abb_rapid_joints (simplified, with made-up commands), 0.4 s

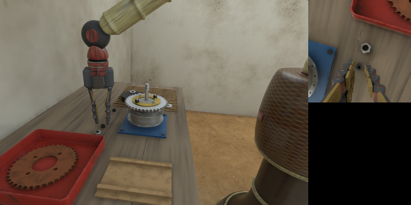R joints -19 62 17 45 1 55 -101, 782 260 43, -1 1 -100, 87 49 0, 22. Torso joints 290. Camera 465 744 356, 23 -89 -40, -96 -28 6
MoveAbsJ [-18.8,62.0,17.2,45.3,0.6,55.3,-101.1], v10, fine, tool0;
g_MoveTo 21.9;
Set_torso [289.9];

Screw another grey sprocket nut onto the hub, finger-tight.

MoveAbsJ [-18.9,63.6,17.0,44.3,0.0,55.2,-101.2], v40, fine, tool0;
